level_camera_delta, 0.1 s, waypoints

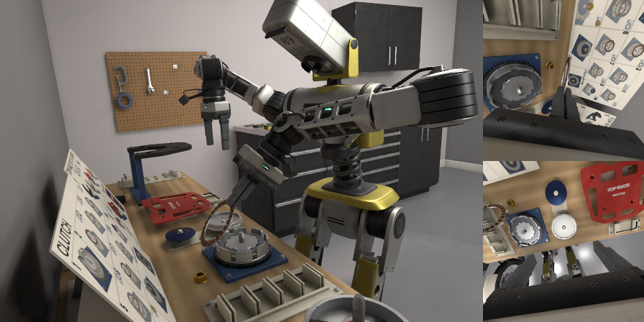R -81 142 905, 0 100 -1, -45 1 89, 110. L -35 239 662, -66 74 -12, -71 -67 -23, 2. Base. Camera 416, -1 22 98, 100 7 0

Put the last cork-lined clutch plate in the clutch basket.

R501499499 L534531538491508531498 B500500500
